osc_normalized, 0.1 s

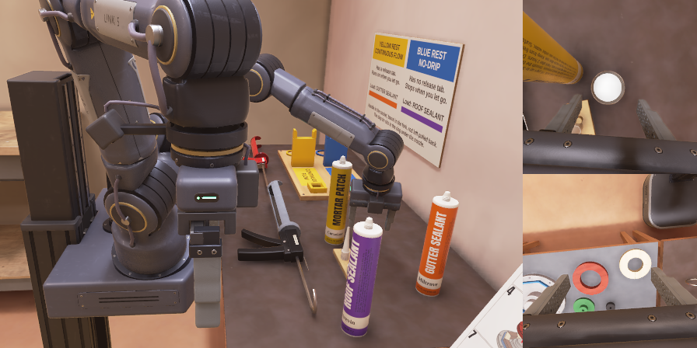R 182 -568 316, 0 0 -100, 0 100 0, 110. L 563 -39 87, 10 33 -94, 96 -27 1, 74. Base. Camera 189 -927 559, 11 93 -36, 99 -10 4

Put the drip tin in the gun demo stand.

[0.000, 0.000, 0.000, 0.000, 0.000, 0.000, -1.00, -0.001, 0.003, -0.014, -0.001, 0.004, 0.002, -0.35, 0.000, 0.000, 0.000]
